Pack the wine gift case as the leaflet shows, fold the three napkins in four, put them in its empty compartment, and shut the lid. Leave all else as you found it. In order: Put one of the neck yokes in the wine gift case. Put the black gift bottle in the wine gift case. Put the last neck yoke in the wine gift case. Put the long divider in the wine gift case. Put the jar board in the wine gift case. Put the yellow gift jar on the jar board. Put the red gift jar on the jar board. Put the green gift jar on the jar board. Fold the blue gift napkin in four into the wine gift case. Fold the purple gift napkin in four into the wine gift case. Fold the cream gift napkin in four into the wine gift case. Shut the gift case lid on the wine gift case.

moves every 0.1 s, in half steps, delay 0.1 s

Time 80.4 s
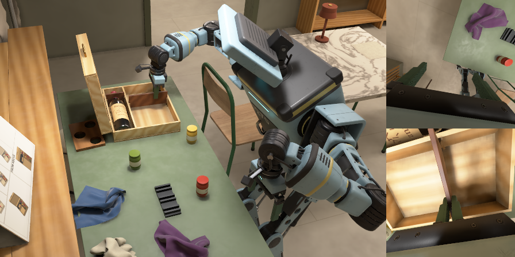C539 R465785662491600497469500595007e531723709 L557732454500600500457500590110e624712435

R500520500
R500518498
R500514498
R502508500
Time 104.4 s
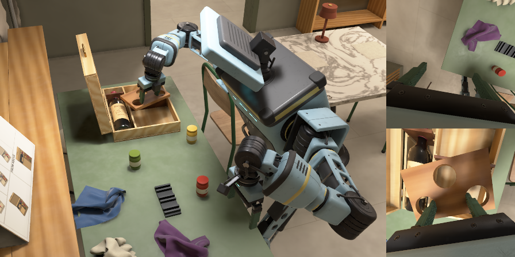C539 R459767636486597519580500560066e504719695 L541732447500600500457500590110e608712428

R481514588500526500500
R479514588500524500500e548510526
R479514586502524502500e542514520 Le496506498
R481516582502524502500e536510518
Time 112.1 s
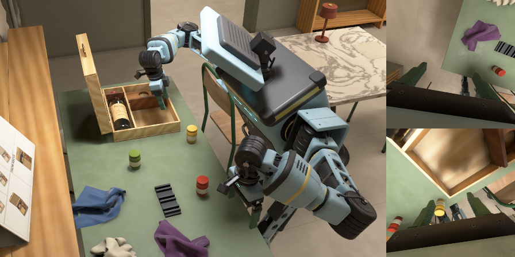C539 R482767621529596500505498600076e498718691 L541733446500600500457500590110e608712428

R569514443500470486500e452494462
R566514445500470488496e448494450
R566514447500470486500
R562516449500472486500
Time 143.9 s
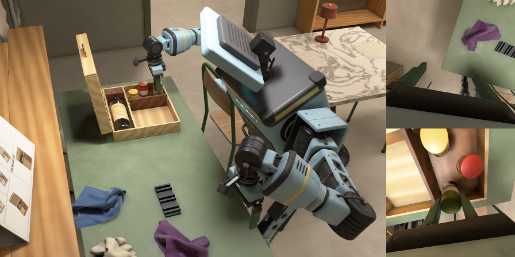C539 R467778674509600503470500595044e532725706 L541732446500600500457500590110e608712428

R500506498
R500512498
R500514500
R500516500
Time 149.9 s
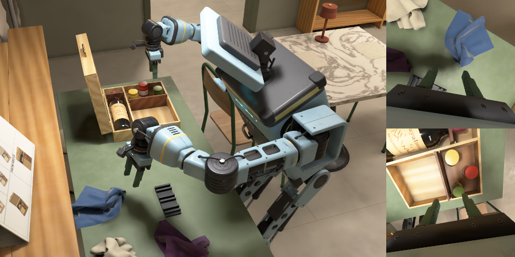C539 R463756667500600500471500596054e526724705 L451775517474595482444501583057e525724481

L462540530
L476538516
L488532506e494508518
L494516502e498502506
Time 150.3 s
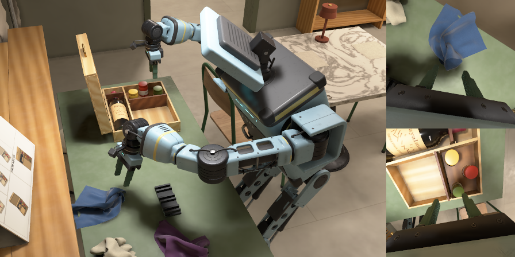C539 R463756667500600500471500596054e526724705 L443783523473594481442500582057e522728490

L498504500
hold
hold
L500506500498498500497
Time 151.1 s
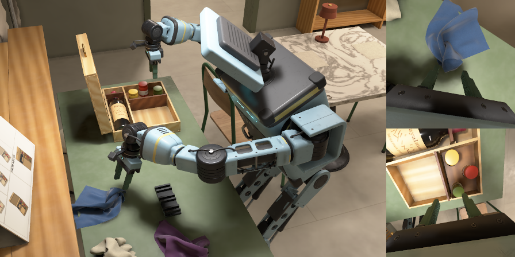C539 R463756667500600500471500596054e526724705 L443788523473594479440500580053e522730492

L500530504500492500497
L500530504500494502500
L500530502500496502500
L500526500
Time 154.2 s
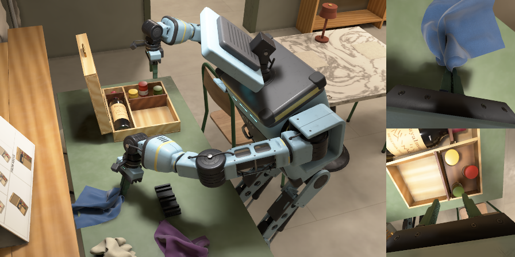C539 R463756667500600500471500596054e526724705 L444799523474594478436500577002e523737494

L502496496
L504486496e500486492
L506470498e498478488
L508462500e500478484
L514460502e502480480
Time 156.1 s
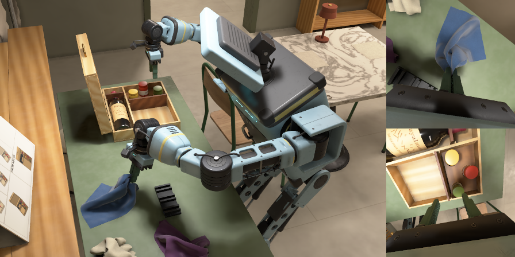C539 R463756667500600500471500596054e526724705 L454781522474594478436500577002e525727481

R490502460 L504502494500510500500
R487502440498500504500 L504502490500514500500
R485502424498500506500 L506502488500518500500
R483502416498500506500 L508500488500520500500
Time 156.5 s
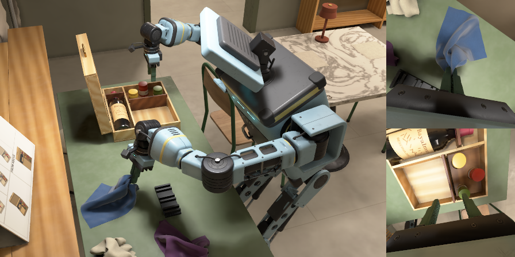C539 R461756656498600499471500596054e519722703 L454782520472594480442500582002e526727478

R483502412498500506500 L508502486500522500500
R483502410496500506500 L506502486500522500500
R481502410496500506500 L506502486500522500500
R481502412498500506500 L508500486500522500500e514496474
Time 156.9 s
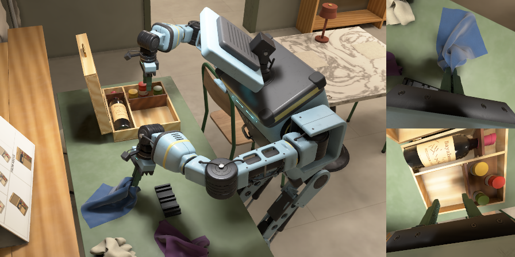C539 R457757637493600498471500596054e505718696 L456782517469594485457500590002e529728472

R481502412498500506500 L508500488500522500500e514496476
R483502412498500506500 L508500486500522500500e514498476
R481502410496500506500e442480447 L508504486500522500500e516500474
R481502412496500506500 L508502486500522500500e516496474
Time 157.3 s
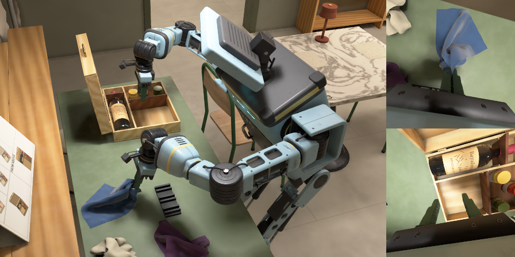C539 R452757617488599497471500596054e492714685 L458782515467594490472500596002e533727466

R481504412498500508500 L508500486500522500500e516500476
R477510414498500508500 L508500488500522500500e516502478
R473516416496500508500 L508502488502522500500
R469524418496502510500 L508502486500522500500
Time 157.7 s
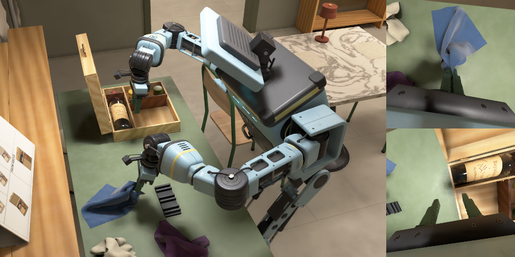C539 R447759598483598495471500596054e480712672 L460782512466594496489500599002e536727461

R467528420496502512500 L508502486500522500500
R467530422496502512500 L508500486500520500500
R465532422496502512500 L510502488500520500500
R463532422496500512500e473504434 L508502486500522500500
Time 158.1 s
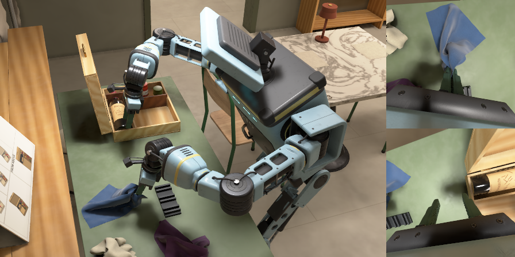C539 R440765580475596493472500596054e472713657 L462783509466594502505500600002e540728457

R465530424496500512500 L508502486500522500500
R469526432496502512500 L510500486500522500500
R475522442496502508500 L510502488500522500500
R480516458498502506500 L508502488500520500500
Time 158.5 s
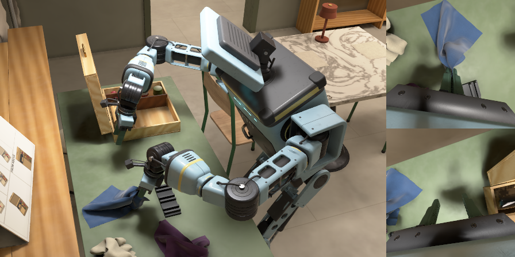C539 R432771564467594491473500596054e468715643 L464783506467594507522500598002e543728453

R486512470498500506500 L506500492500516500500
R492506486 L504500494500512500500
L504500496500508500500
R500500500 L502500498500504500500
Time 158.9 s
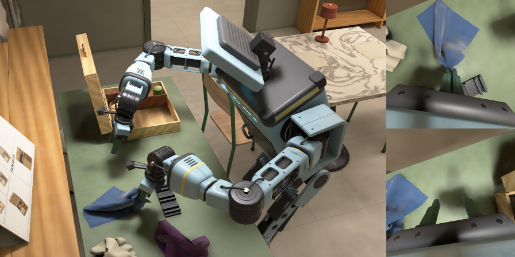C539 R429773559464593490473500596054e467716639 L465783504468594511533500594002e545729451

hold
hold
hold
R500500498502494500500
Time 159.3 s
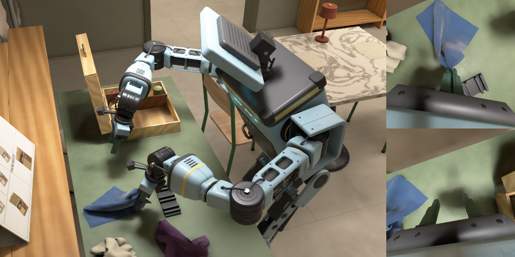C539 R430773559464593490473500596054e467716639 L465783504468594511534500594002e545729451

R500502492504484500500
R502504488504476500500
R504506484506470498500
R504506482506466498500e498496488
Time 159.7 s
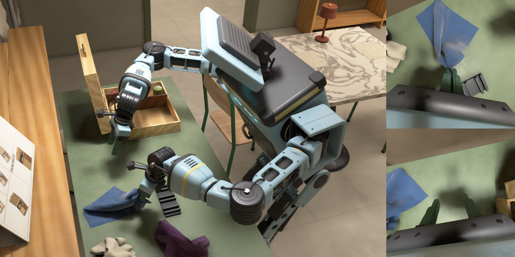C539 R430774557467593488457497590054e467717638 L465783504468594511534500594002e545729451

R502506482506464498497
R502506484508464500500
R504508484508464500500
R504508484506464498500
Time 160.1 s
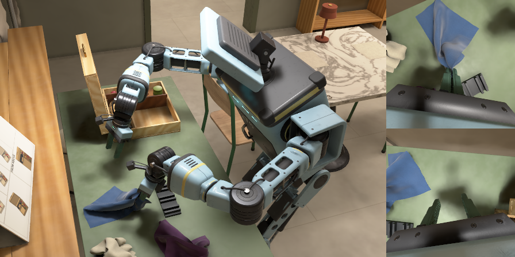C539 R431776553471595485434492575051e466717635 L465783504468594511534500594002e545729451

R504506482506464498500
R502506482508464500500
R504508484508464498500
R504508484506464498500e498498482
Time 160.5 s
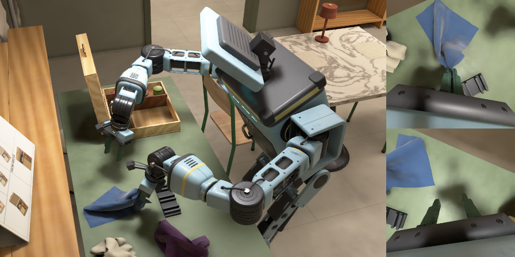C539 R432777549478596483416490553051e466718632 L465783504468594511534500594002e545729451

R502506484506466500497
R504506484508464500497
R504508484508464498500
R504508484508464498500
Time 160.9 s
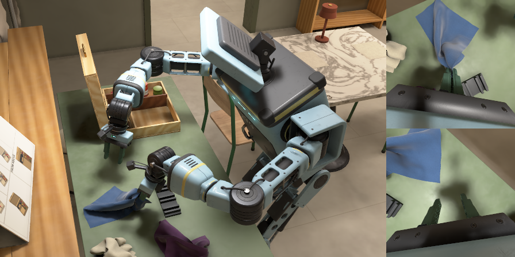C539 R432779546484597484405489528048e465718627 L465783504468594511534500594002e545729451

R504506484506464500500
R502506484506464500500
R502506484508464498500
R504508486508464498500e500498470
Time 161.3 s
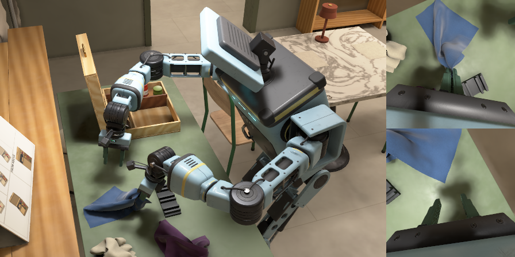C539 R433780542489598485401489500048e465720622 L465783504468594511534500594002e545729451

R504508484506464498500 Le500492500
R502506486506464500500
R502506486508464500497
R504508486508464498500
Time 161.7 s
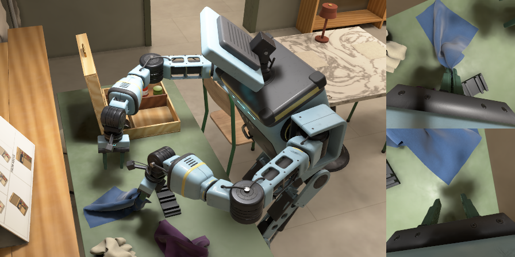C539 R433782539494599489404491472045e466720616 L465783504468594511534500594002e545728451

R504508484508464498500
R502508484508464500500
R502506484506464500500
R502506486506464500500
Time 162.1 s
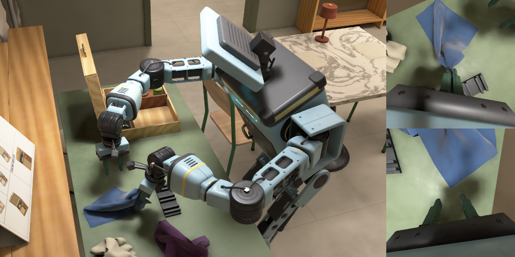C539 R434783535498600494416495446045e467721609 L465783504468594511534500594002e545728451

R502508488508466500500
R502510488508466498500
R502514488506466498500
R502528484504478500500
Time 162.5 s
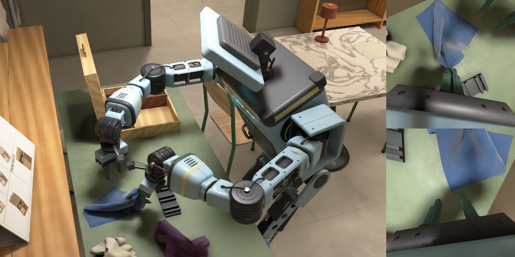C539 R435786533501600499433500426045e469723602 L465783504468594511534500594002e545728451

R500542480502492502500
R500542482e510516474
R502532486500500500500
R500516492 L500500500
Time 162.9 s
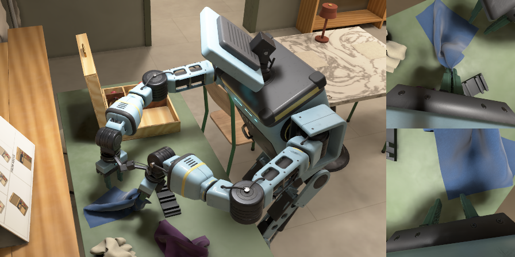C539 R435794529500600500436500423045e471727596 L465783504468594511534500594002e545728451

hold
hold
hold
R500504500
R500508500
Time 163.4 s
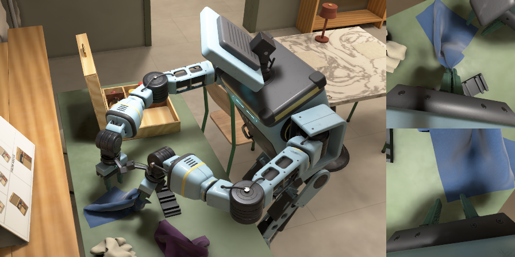C539 R435795529500600500436500423045e471728595 L465783504468594511534500594002e545728451

R500512500
R500516500
R500516500
R500516500
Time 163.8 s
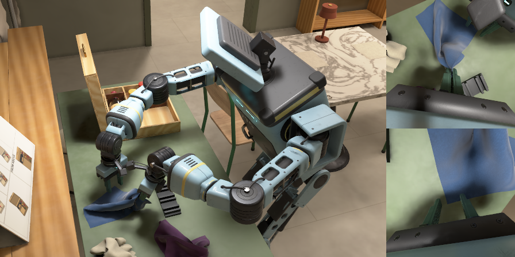C539 R435798529500600500436500423045e472729595 L465783504468594511534500594002e545728451

R500512500
R502508500
hold
hold
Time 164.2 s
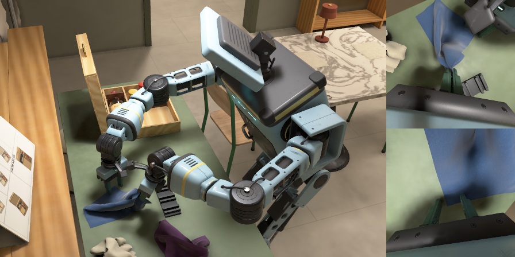C539 R435799529500600500436500423045e472730595 L465783504468594511534500594002e545728451

R502506500500500498491
hold
R502504502
hold
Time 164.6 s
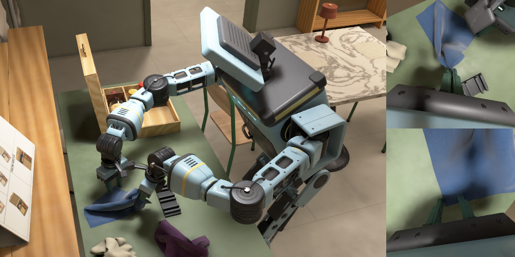C539 R435799529500600499436499423036e472730595 L465783504468594511534500594002e545728451

hold
R500506502502500500492
hold
hold
hold
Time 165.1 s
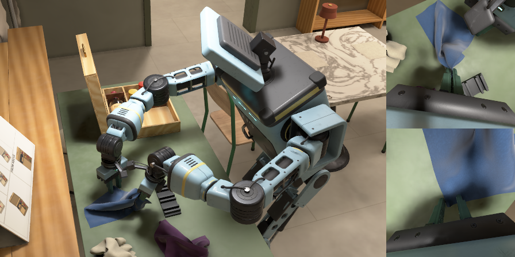C539 R435799529499600500436499423029e472730595 L465783504468594511534500594002e545728451

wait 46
R502504502500500498490
R502504502500500498490
R502506502500500498490
hold
hold
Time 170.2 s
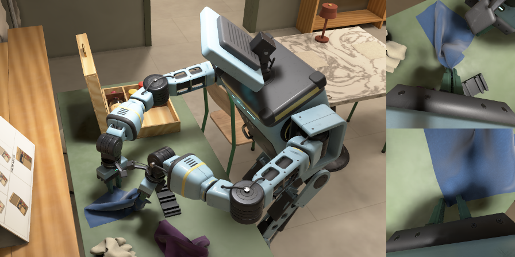C539 R435799529500600499436499423022e472730595 L465783504468594511534500594002e545728451

R500506502502500500500
R500506502502500500491
hold
hold
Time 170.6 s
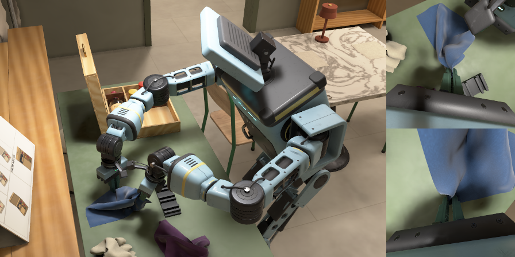C539 R435799529499600500436499423010e472730595 L465783504468594511534500594002e545728451

hold
R502506502500500498495
R502506502500500498495
hold
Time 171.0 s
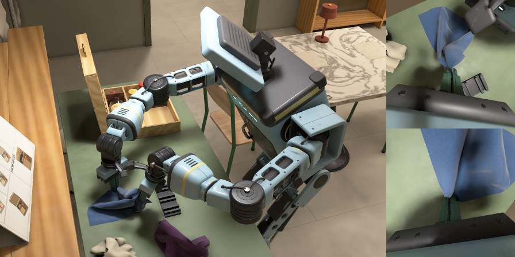C539 R435799529500600499436499423002e472730595 L465783504468594511534500594002e545728451

hold
hold
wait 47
R502494506500504500500 L498494502498506500500
R500482514500510502500 L494488506494514498500
